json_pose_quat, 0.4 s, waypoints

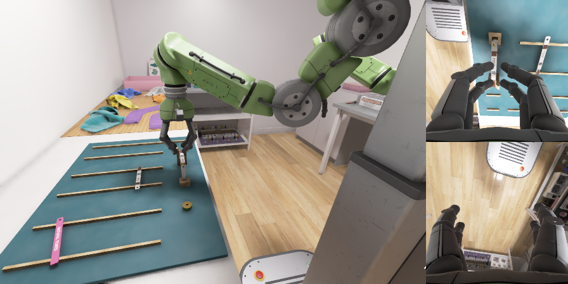R 332 -71 136, 0 0 -100, -28 96 0, 126, tips 18 -74 147, 18 74 147, -18 74 147, -18 -74 147. L 201 446 104, 0 0 -100, -4 100 0, 11, tips 18 13 147, 18 -13 147, -18 -13 147, -18 14 147. Base. Camera -317 451 370, 88 -18 -44, -19 -98 2
{"right": {"position": [0.332, -0.071, 0.136], "rotation": [0.001, 0.141, -0.990, -0.001], "gripper": 0.126, "thumb": [0.018, -0.074, 0.147], "index": [0.018, 0.074, 0.147], "middle": [-0.018, 0.074, 0.147], "ring": [-0.018, -0.074, 0.147]}, "left": {"position": [0.201, 0.446, 0.104], "rotation": [0.001, 0.019, -1.000, 0.000], "gripper": 0.011, "thumb": [0.018, 0.013, 0.147], "index": [0.018, -0.013, 0.147], "middle": [-0.018, -0.013, 0.147], "ring": [-0.018, 0.014, 0.147]}, "base": [0.000, 0.000, 0.000]}

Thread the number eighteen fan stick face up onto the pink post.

{"right": {"position": [0.332, -0.070, 0.136]}, "left": {"position": [0.187, 0.568, 0.054], "rotation": [0.001, 0.034, -0.999, 0.000], "gripper": 0.010, "thumb": [0.018, 0.014, 0.146], "ring": [-0.018, 0.013, 0.147]}, "base": [0.000, 0.000, -0.001]}
